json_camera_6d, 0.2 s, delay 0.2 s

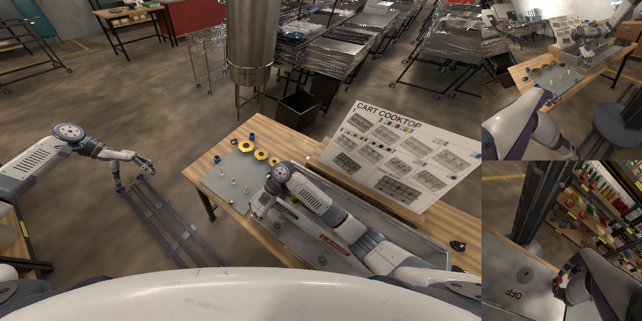R 85 225 652, 0 61 79, -69 57 -44, 9, tips 15 29 124, 15 63 126, 6 43 75, -10 41 66, -22 39 59. L -391 66 598, 23 88 42, -88 37 -29, 96, tips 15 12 123, 21 -106 124, 4 -106 125, -13 -107 122, -28 -104 102. Base. Head 0 52. Camera 1524, 0 -62 -79
{"right": {"position": [0.085, 0.225, 0.652], "rotation": [0.719, 0.546, -0.429, -0.694, 0.570, -0.440], "gripper": 0.009, "thumb": [0.015, 0.029, 0.124], "index": [0.015, 0.063, 0.126], "middle": [0.006, 0.043, 0.075], "ring": [-0.010, 0.041, 0.066], "little": [-0.022, 0.039, 0.059]}, "left": {"position": [-0.391, 0.066, 0.598], "rotation": [0.411, 0.297, -0.862, -0.881, 0.373, -0.292], "gripper": 0.096, "thumb": [0.015, 0.012, 0.123], "index": [0.021, -0.106, 0.124], "middle": [0.004, -0.106, 0.125], "ring": [-0.013, -0.107, 0.122], "little": [-0.028, -0.104, 0.102]}, "base": [0.000, 0.000, 0.000], "head": [-0.001, 0.907]}

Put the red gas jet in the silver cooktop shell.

{"right": {"position": [0.085, 0.228, 0.656], "rotation": [0.719, 0.547, -0.430, -0.695, 0.568, -0.440], "gripper": 0.003, "thumb": [0.014, 0.031, 0.124], "index": [0.016, 0.057, 0.125], "middle": [0.006, 0.044, 0.075], "ring": [-0.010, 0.041, 0.066], "little": [-0.021, 0.039, 0.059]}, "left": {"position": [-0.391, 0.066, 0.598], "rotation": [0.411, 0.297, -0.862, -0.881, 0.373, -0.292], "gripper": 0.096, "thumb": [0.015, 0.012, 0.123], "index": [0.021, -0.106, 0.124], "middle": [0.004, -0.106, 0.125], "ring": [-0.013, -0.107, 0.122], "little": [-0.028, -0.104, 0.102]}, "base": [0.000, 0.000, 0.000], "head": [-0.002, 0.907]}
